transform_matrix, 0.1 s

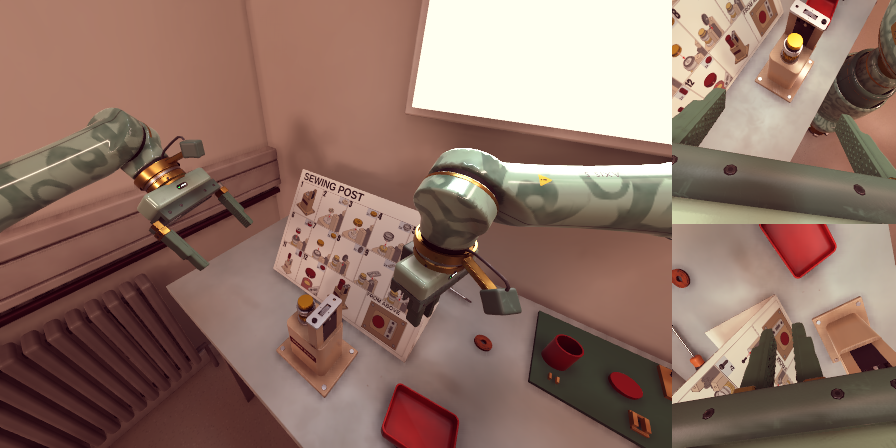R 407 -118 205, 1 0 -100, -61 79 -1, 18. L 505 210 260, -19 -62 -76, -96 29 0, 110. Base. Camera 173 4 541, 81 3 -59, 3 -100 0
right matrix: -0.795 -0.607 0.007 0.407 -0.607 0.795 -0.002 -0.118 -0.004 -0.006 -1.000 0.205; gripper: 0.018
left matrix: -0.222 -0.956 -0.192 0.505 -0.725 0.294 -0.623 0.210 0.652 0.002 -0.759 0.260; gripper: 0.110
base: 0.000 0.000 0.000

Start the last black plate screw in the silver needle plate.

right matrix: -0.677 -0.736 0.006 0.408 -0.736 0.677 -0.001 -0.174 -0.004 -0.005 -1.000 0.194
left matrix: -0.222 -0.956 -0.192 0.505 -0.726 0.294 -0.622 0.209 0.651 0.002 -0.759 0.261
